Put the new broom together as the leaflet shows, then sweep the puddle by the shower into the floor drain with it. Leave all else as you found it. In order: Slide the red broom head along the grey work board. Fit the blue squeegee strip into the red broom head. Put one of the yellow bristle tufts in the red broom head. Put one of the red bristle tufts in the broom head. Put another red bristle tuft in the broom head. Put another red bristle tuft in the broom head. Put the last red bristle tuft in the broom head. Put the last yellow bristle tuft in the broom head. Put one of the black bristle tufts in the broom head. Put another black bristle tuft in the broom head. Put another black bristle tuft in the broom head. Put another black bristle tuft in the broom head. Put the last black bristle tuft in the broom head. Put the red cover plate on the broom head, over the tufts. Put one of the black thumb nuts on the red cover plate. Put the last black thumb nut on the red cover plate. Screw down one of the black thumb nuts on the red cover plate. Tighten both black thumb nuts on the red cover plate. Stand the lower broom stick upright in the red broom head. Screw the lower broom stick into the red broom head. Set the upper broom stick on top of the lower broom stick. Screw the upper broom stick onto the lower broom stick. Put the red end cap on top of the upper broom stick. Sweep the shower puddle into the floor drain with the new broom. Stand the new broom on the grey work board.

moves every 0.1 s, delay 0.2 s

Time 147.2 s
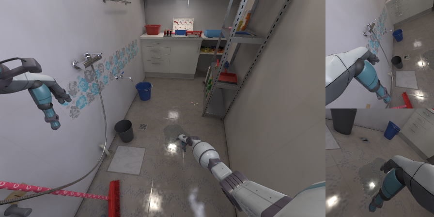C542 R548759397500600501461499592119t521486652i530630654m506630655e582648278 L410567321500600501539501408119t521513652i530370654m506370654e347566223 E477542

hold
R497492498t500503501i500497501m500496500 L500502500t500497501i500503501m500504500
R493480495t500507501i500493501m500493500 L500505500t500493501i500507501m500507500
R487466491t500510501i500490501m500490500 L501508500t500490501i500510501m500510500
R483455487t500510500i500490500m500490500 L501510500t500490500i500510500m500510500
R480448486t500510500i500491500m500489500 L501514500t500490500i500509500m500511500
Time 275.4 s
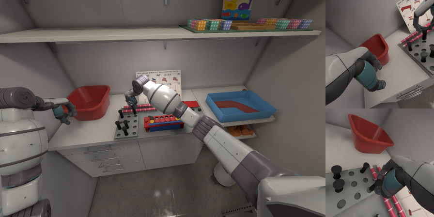C542 R443633408500600500424500565021t521535653i530580655m505573654e555610331 L367617357500600500513500401043t521474653i530411655m506410654e383640251 E492542

R528466488500509500500
R544485481499515500500t501511497
R552494478500518500500t501513497i500490497m501497499
R554497477500519500500t501514496i500489496
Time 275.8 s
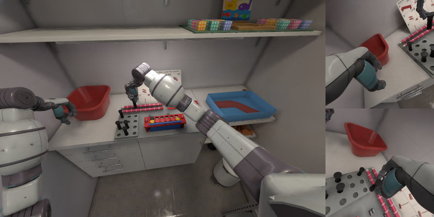C542 R450619405500600500429500571021t521534653i530579655m505573654e560605334 L367618357500600500513500401043t521474653i530411655m506410654e383640251 E492542

R554501476499519499500
R554502476499519499500i499490497
R553504476499519499500
R546510479499515499500
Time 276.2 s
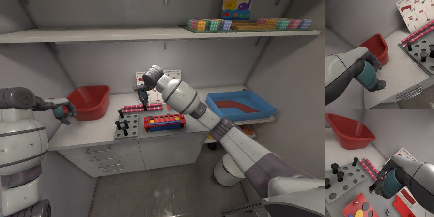C542 R471618395499600501450499586021t521535653i531579654m506573654e576612327 L367617357500600500513500401043t521474653i530411655m506410654e383640251 E492542

R533519486499509499500e528509482
R518520492
R507513498
hold
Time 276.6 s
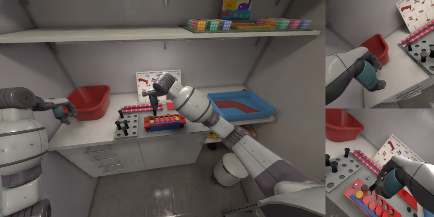C542 R487623388499600500466499594021t521535653i530579655m506573654e590617319 L367617358500600500513500401043t521474653i530411655m506410654e382640252 E492542

R500501500
hold
hold
R503505500501500501500
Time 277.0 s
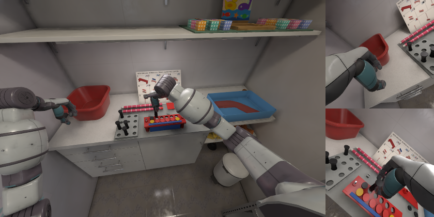C542 R489625388500600500466500594021t521535653i530579655m506573654e593618318 L367617358500600500513500401043t521474653i530411655m506410654e383640252 E492542

R504511499503500501500
R504516499
R501517499501500501500
R500524500
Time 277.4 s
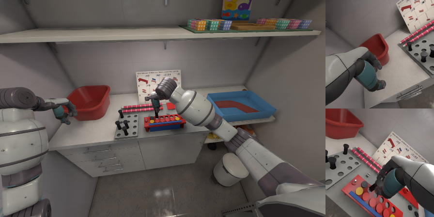C542 R490628387499600502466498594021t521535653i530579655m506573654e594619316 L367617358500600500513500401043t521474653i530411655m506410654e383640251 E492542

R500531500
R500534500
R501528501
R500518500t503513497m500496498
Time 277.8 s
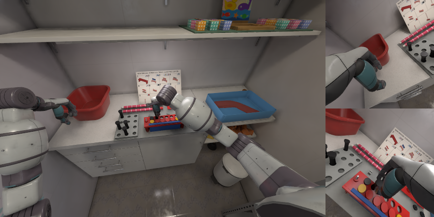C542 R490639388498600502466497594021t521535653i530579655m506573654e596624310 L367617357500600500513500401043t521474653i530411655m506410654e383640251 E492542

hold
hold
hold
hold
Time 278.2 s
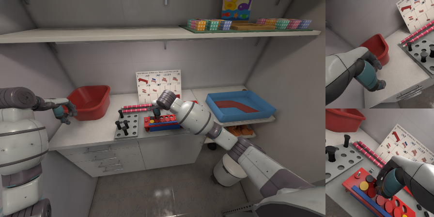C542 R490644388498600502466497594021t522535653i530579655m506573654e596626309 L367617358500600500513500401043t521474653i530411655m506410654e383640252 E492542

Rt501507499i500494499m500498500
R500500500t500501500i500499500m500499500
Rt500499500i500501500m500501500
R499499499
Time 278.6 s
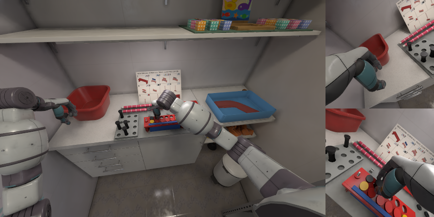C542 R490644388498600502466497594022t522535653i530580655m506573654e596626309 L367617358500600500513500401043t521474653i530411655m506410654e383640252 E492542

R497489498501499500500t500499500i500501500m500501500
R492480496501497500500t500499500m500501500
R477479490500492500500t500495500i500505500m500506500e489492514
R462488483499488499500t500493500i500507500m500512500e480494515
